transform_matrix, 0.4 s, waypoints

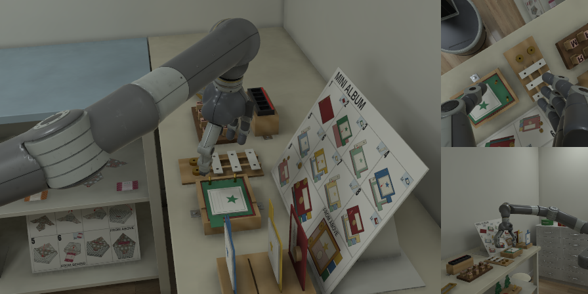R 640 325 109, -13 19 -97, 44 89 11, 111, tips 0 -69 176, 30 63 178, 0 66 178, -30 63 178. Base. Camera 662 -726 746, -1 86 -52, 100 0 -3
matrix: -0.891 0.435 -0.133 0.640 0.409 0.893 0.187 0.325 0.200 0.112 -0.973 0.109; gripper: 0.111; thumb: 0.000 -0.069 0.176; index: 0.030 0.063 0.178; middle: 0.000 0.066 0.178; ring: -0.030 0.063 0.178
base: 0.000 0.000 0.000

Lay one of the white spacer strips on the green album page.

matrix: -0.999 -0.021 -0.036 0.628 -0.022 0.999 0.041 0.389 0.035 0.042 -0.999 0.095; gripper: 0.106; thumb: 0.000 -0.066 0.176; index: 0.030 0.064 0.178; middle: 0.000 0.064 0.178; ring: -0.030 0.064 0.178
